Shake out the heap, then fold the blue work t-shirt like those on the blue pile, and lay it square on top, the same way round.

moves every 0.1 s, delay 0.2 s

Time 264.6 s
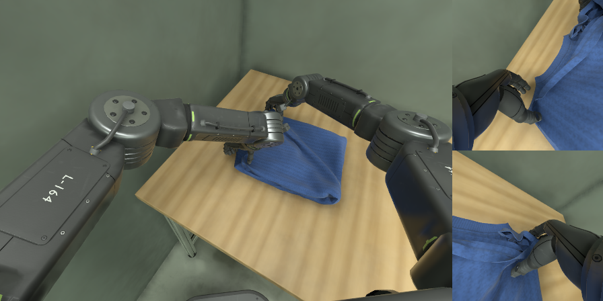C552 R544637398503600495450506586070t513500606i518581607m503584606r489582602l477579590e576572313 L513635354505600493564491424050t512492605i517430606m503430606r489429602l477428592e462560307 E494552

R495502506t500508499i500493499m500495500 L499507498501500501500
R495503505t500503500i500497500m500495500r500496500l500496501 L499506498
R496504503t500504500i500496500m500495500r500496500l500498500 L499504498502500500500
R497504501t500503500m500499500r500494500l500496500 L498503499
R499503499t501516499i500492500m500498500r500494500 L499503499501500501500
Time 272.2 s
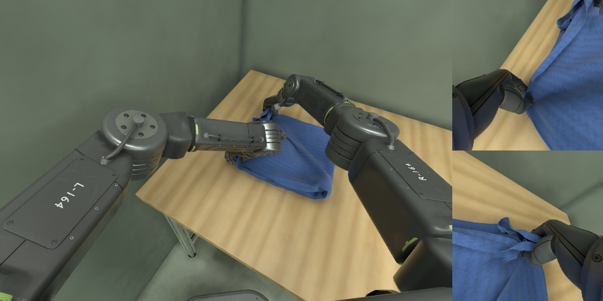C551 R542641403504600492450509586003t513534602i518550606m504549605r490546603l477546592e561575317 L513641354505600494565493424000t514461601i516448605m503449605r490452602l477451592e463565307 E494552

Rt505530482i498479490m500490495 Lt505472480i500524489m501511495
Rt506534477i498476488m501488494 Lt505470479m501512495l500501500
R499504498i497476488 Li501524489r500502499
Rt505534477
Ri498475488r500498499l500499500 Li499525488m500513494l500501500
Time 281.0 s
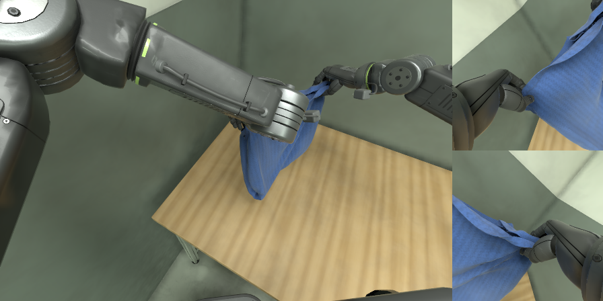C552 R563592374472593523457467584000t515537603i518551607m504547607r489539603l476540592e619558279 L514592344499598521531520407000t515459601i517447606m504450605r489457602l477454592e454521303 E494552

hold
hold
hold
hold
hold
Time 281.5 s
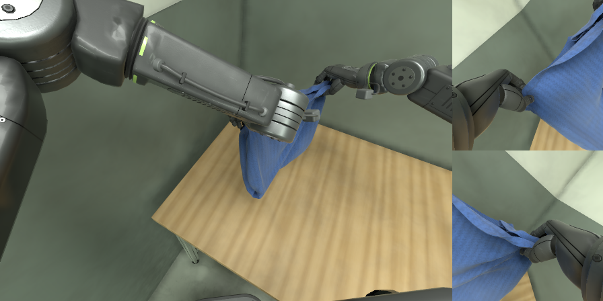C552 R563591374471593523457466584000t515537603i518551607m504547607r489539603l476540592e620558278 L514591344499598521531521407000t515459601i517447606m504450605r489457602l477454592e454520302 E494552

hold
hold
hold
hold
hold
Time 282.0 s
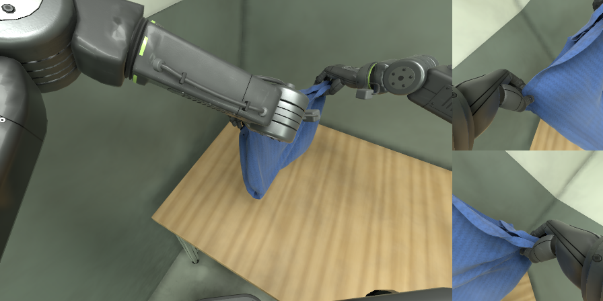C552 R563591374471593523457466584000t515537603i518551607m504547607r489539603l476540592e620558278 L514591344499598522531521407000t515459601i517447606m504450605r489457602l477454592e454520302 E494552

B498497499
B493491498
R500498498 B487482496
L502498496 B481474494
B476466491
B470459489
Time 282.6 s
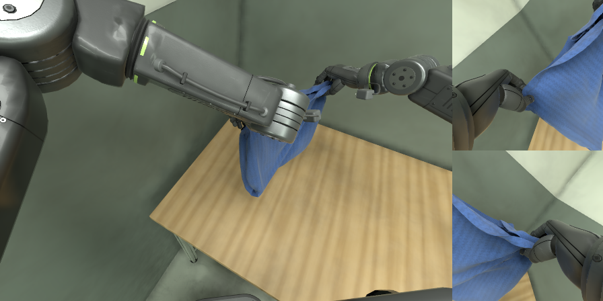C552 R564591373471593522457467584000t515537603i518551607m504547607r489539603l476540592e624558275 L515591343499598521531520407000t515459601i517447606m504450605r489457602l477454592e458520300 E494552

B466453488
B462449487
B460446486
B458443486
B457441486
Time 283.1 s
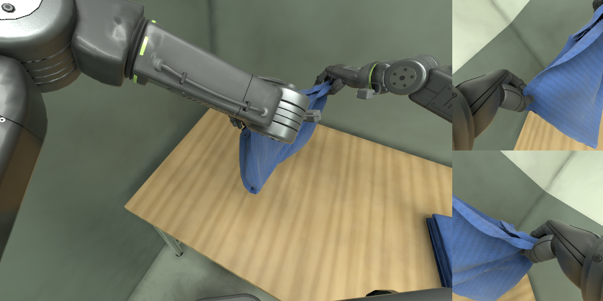C552 R563591373471593523457466584000t515537603i518551607m504547607r489539603l476540592e623558275 L514591343499598521531521407000t516459601i517447606m504450605r489457602l477454592e457520300 E494552

B456441485
B457443485
B459445486
B462448487
B466453488
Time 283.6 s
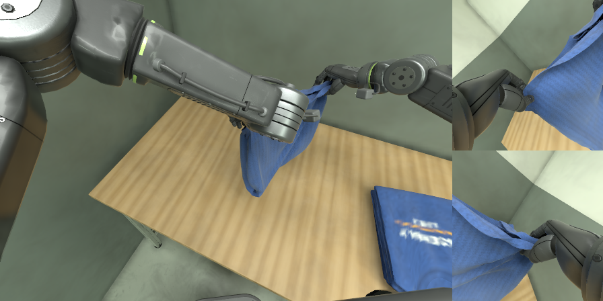C552 R562591374471593523457466584000t515537603i518551607m504547607r489539603l476540592e622558276 L514591344499598522531521407000t516459601i517447606m504450605r489457602l477454592e456520301 E494552

B470459490
B475465491
Ll500501500 B480472493
B486481495
B492489497
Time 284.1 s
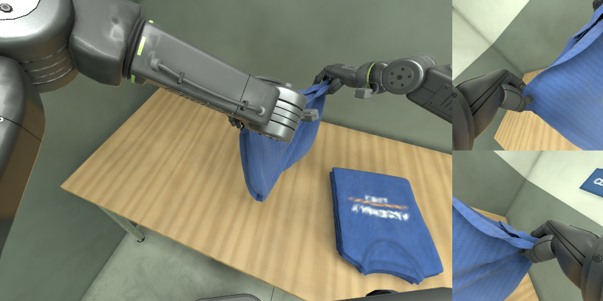C552 R562591374471593523457466584000t515537603i518551607m504547607r489539603l476540592e620558278 L513591344499598522531521407000t516459601i517447606m504450605r489457602l477454592e453520302 E494552

B497495499
B498494499
L498500499500501500500 B495489497
R502499497 L502499497 B492481495
B489474493
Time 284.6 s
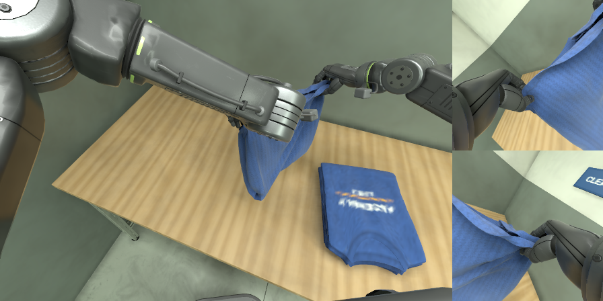C552 R563591374471593522457466584000t515537603i518551607m504547607r489539603l476540592e622558277 L514591344499598521531521407000t516459601i517447606m504450605r489457602l477455592e455520302 E494552

B486467492
B483461490
B480456489
B478451488
B477447487
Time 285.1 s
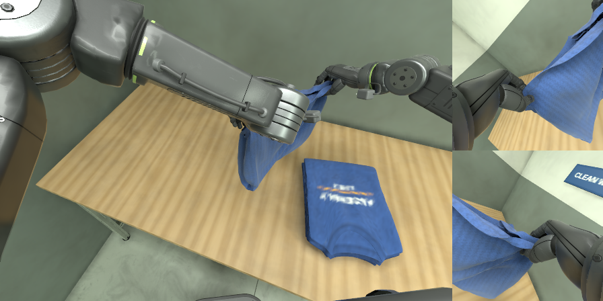C552 R563591373471593523457466584000t515537603i518551607m504547607r489539603l476540592e623558276 L514591343499598522530521407000t516459601i517447606m504450605r489457602l477455592e457520302 E494552

B476444486
B474441485
B473439485
B473438484
B473439484
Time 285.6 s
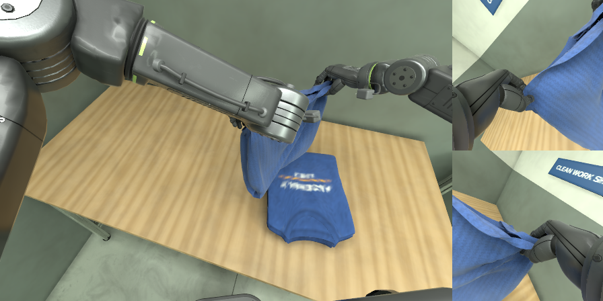C552 R563591373471593523457466584000t515537603i518551607m504547607r489539603l476540592e624558276 L514591343499598521530521407000t516459601i517447606m504450605r489457602l477455592e458520301 E494552

L498499499 B473439484
B474441485
B475443486
B477446487
B478450488
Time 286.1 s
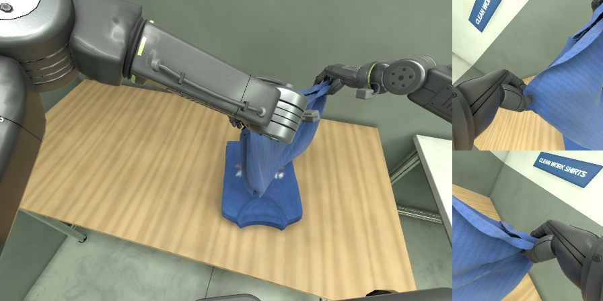C552 R562591374471593523457466584000t515537603i518551607m504547607r489539603l476540592e623558277 L514591344499598522530521407000t516459601i517447606m504450605r489457602l477455592e456520302 E494552

B480455488
B482460490
B486466491
B488472493
B491479494
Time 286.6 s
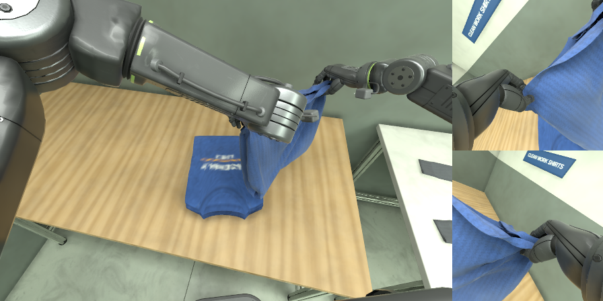C552 R562591374471593523457466584000t514537603i518551607m504548607r489539603l476540592e620558278 L513591344499598522530521407000t516459601i517447606m504450605r489457602l477455592e454520302 E494552

B494486497
B497493498
hold
hold
hold
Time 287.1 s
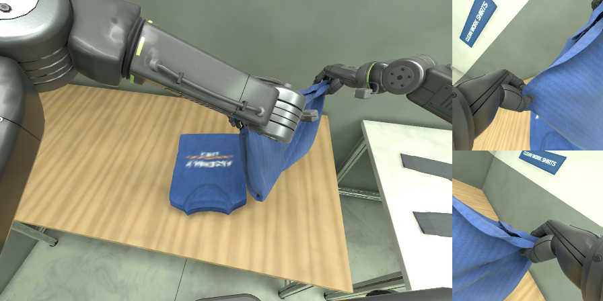C552 R562591374471593523457466584000t514537603i518551607m504548607r489539603l476540592e618558279 L513591344499598522530521407000t516459601i517447606m504450605r489457602l477455592e452520303 E494552

hold
hold
R500499498
hold
hold
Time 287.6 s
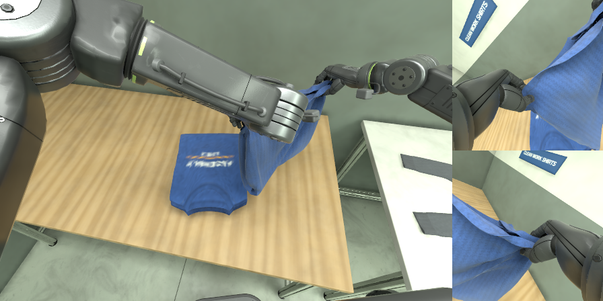C552 R563591374471593523457466584000t514537603i518551607m504548607r489539603l476540592e620558278 L514591344499598521530521407000t516459601i517447606m504450605r489457602l477455592e454520302 E494552

hold
hold
hold
hold
hold
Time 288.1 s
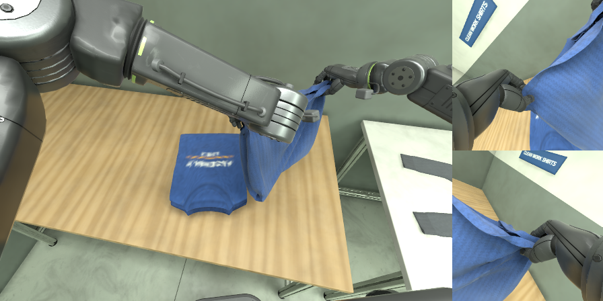C552 R563591374471593523457466584000t514537603i518551607m504548607r489539603l476540592e620558278 L514591344499598521530521407000t516459601i517447606m504450605r489457602l477455592e453520302 E494552

hold
hold
hold
hold
hold
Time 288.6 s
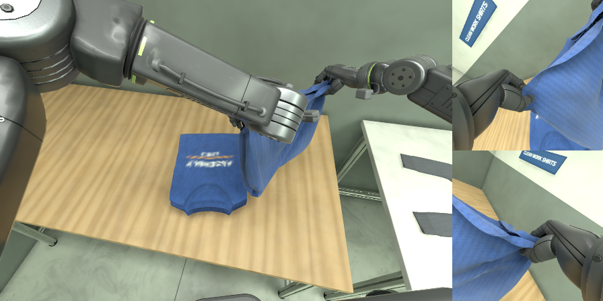C552 R563591374471593523457466584000t514537603i518551607m504548607r489539603l476540592e620558278 L514591344499598521530521407000t516459601i517447606m504450605r489457602l477455592e453520302 E494552

hold
hold
hold
hold
hold
